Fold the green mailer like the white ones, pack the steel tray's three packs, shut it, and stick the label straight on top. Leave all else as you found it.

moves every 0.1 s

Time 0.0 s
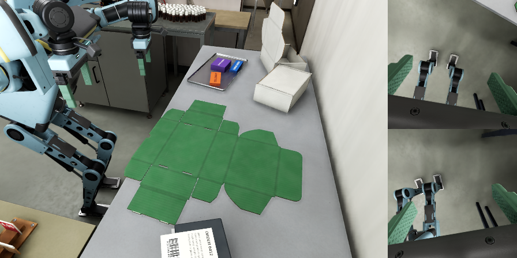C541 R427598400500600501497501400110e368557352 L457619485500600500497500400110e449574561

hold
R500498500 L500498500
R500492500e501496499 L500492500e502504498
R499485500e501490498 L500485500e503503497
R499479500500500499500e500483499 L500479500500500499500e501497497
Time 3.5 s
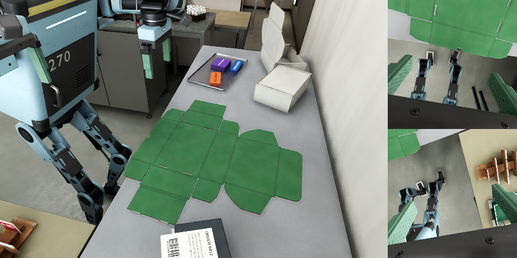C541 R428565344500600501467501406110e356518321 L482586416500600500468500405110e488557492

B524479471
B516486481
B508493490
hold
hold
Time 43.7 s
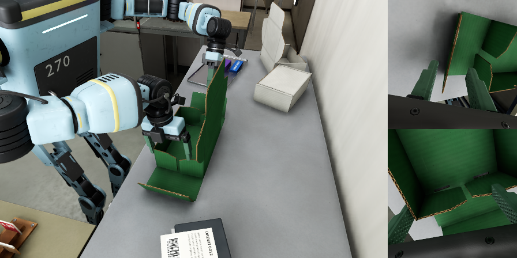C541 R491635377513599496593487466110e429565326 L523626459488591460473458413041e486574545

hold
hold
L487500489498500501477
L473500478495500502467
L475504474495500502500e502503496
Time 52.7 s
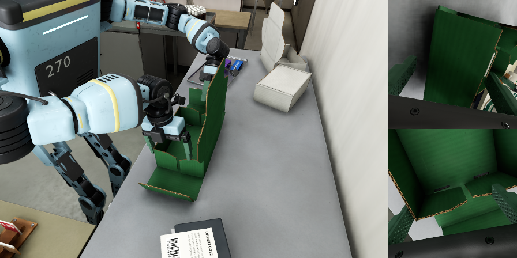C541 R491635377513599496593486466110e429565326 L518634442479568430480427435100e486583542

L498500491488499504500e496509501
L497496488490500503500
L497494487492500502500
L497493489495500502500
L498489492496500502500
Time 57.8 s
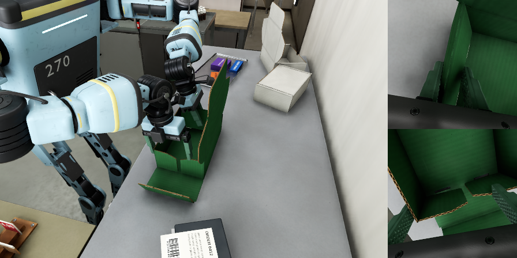C541 R491635377513599496593486466110e429565326 L515642425539591489472500404023e499566504

L507511506498499492490
L505510503499500496479
L505510504
hold
hold
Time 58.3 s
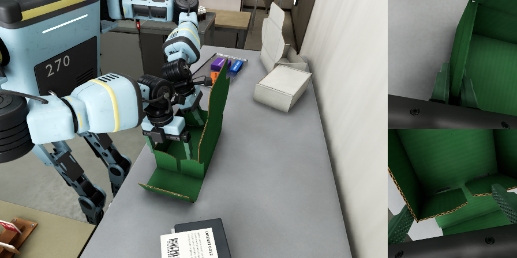C541 R491635377513599496593486466110e429565326 L516644427543589486471500404009e499568506

hold
hold
hold
hold
L502506499500499500500
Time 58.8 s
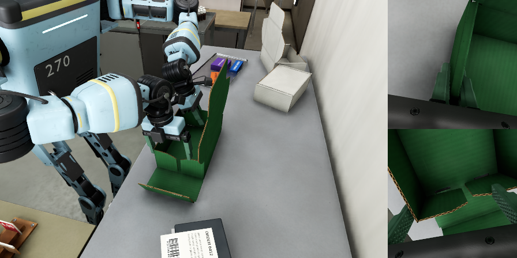C541 R491635377513599496593486466110e429565326 L516644427544589487471500404008e499568506

hold
hold
L503506499500499500508
L504511499
L505516500
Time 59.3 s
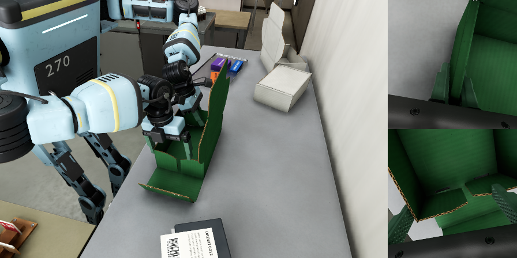C541 R491635377513599496593486466110e429565326 L516646427544589487471500404010e499568506

L504517500500500500508
L503521500
L503525500
L504527501500500499508
L505529500
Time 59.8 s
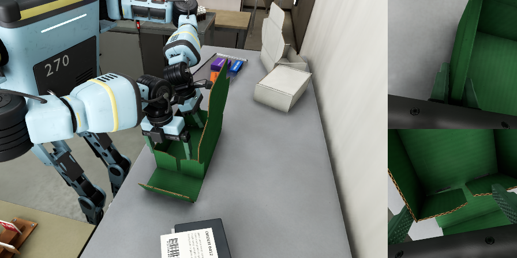C541 R491635377514599496593486467110e429565327 L516647427542590487471500404011e498570505

L505530500
R504502498500500500500 L503502498500500500500
R504502498 L504502498500500500500
hold
hold
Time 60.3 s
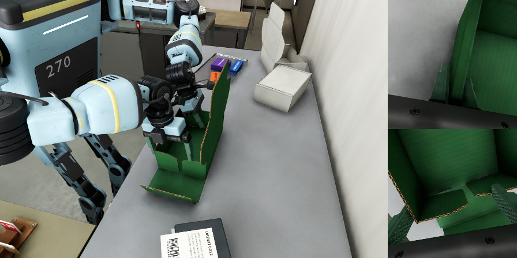C541 R492635376515599495593485467109e429565326 L516647426539591488471500404009e499570505

hold
R501502500501500501497 L501507501
R502502500501500501496 L501509501
R502502500 L501511501
R502502500500500501497 L501514501
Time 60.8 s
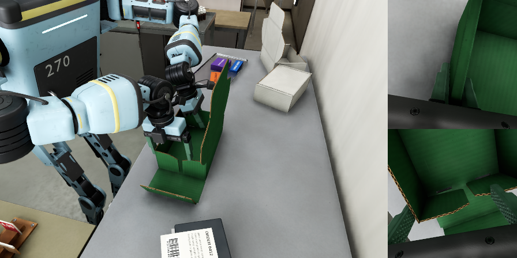C541 R492635376514599496593486467104e429565327 L517647426540591488471500404010e499570505

L501517501
L501520501
R501502500 L501523501
L501525501e498511497
L501525501
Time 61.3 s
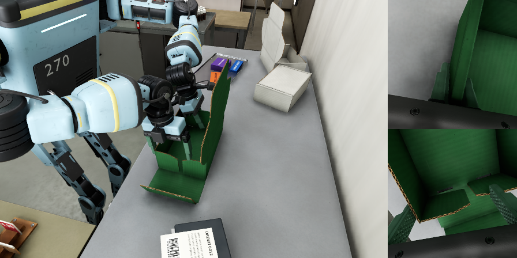C541 R491635377513599496593486467104e429565327 L516648426539591488471499404010e498570505

L502525501
hold
hold
hold
hold
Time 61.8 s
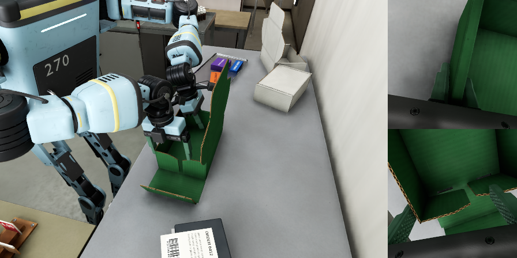C541 R492635377514599496593486467103e429565327 L516648426538592488471500404010e498570505

hold
hold
hold
hold
hold
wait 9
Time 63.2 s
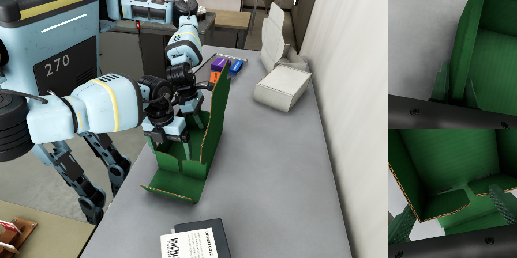C541 R492635376513599496593486467103e429565327 L516648426538592488471500404010e498570505

hold
hold
hold
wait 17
L502518501
L502512501
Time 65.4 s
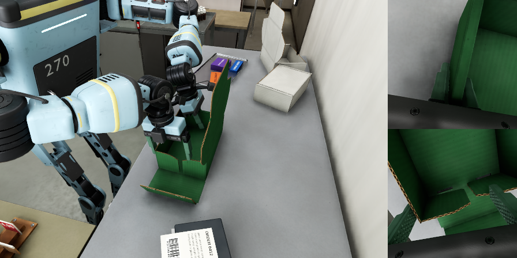C541 R492635376513599496593486467103e429565327 L516648426538592488471500404010e498570505

L502505501
L502500501
L502500500
hold
hold
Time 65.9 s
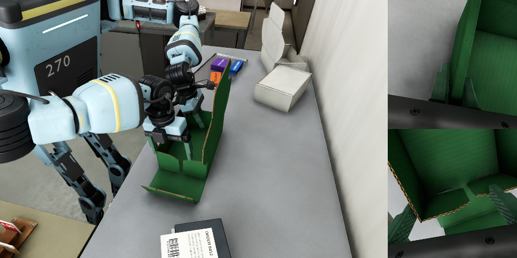C541 R492635376513599496593486467103e429565327 L517647426541591488472500404010e498570506

R500502500500500500504 L500505501500501499490
R499501500 L500507501
R498497500 L500508501500500500500
R497492500
R496488495
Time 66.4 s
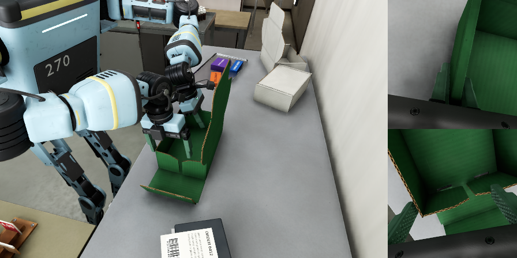C541 R491632376514599496593486467107e429563326 L517647426541591487471500404009e498570506

R493486488501500501497
R492485476
R492486468501503500487
R495489467507511501500
R499491468513521502488e478500484
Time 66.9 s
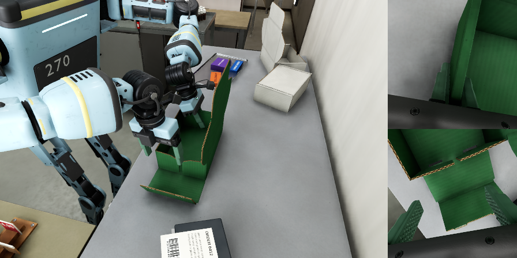C541 R488624362512599502589490455084e419561318 L517647426541591487471500404009e498570506

R501493471518529504500e479503486
R502495475520534505489e481506489
R503497477518535505500e484507491
R503499478516533506490e487506493
R502502480514532507500
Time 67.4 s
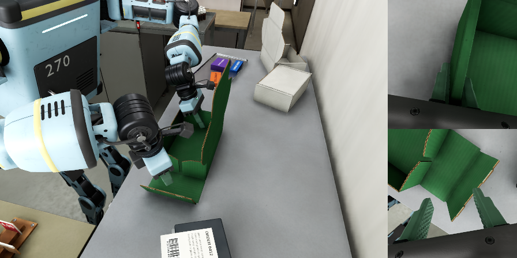C541 R489621349511596526544519412058e410563312 L517647426541591487471500404009e498570506

R502503482512530508491
R502506484511529509500
R502508485511529510491
R502512487511530511500
R502513490510528511500e500504500
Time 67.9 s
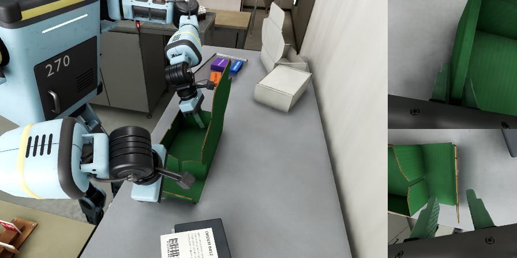C541 R490625341512592538486540409040e407567311 L517647426541591487471500404009e498570506

R501509495506517507500
R501503498502506503500
hold
hold
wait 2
R500502501
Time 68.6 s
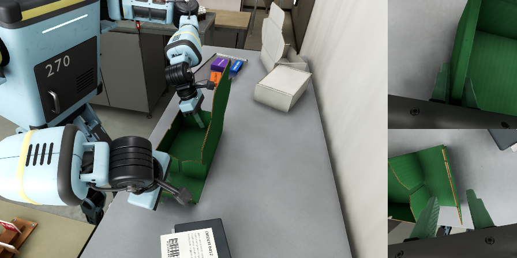C541 R490627340511591540475542413040e408567311 L517647426541591487471500404009e498570506

hold
R500502500
hold
hold
hold
R500516507500500500494
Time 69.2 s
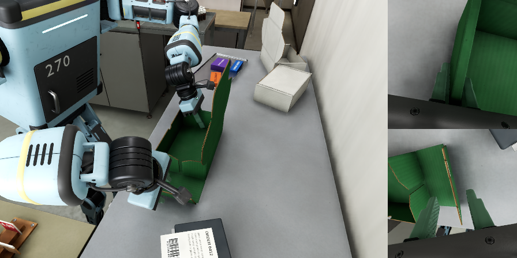C541 R490628341512591540475542413040e408567311 L517647426541591487471500404009e498570506

R498530514500500500488
R498531515
R499523511500500500494
R499516508
R499510505
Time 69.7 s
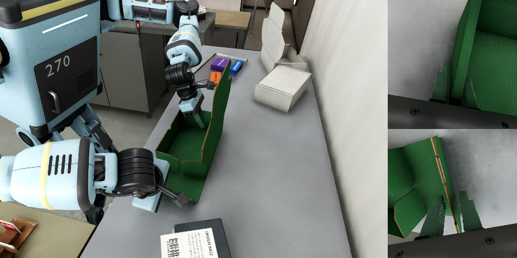C541 R489640347511591540475542413022e408573312 L517647426541591487471500404009e498570506

R500505502
hold
hold
R501500500500500500478
hold
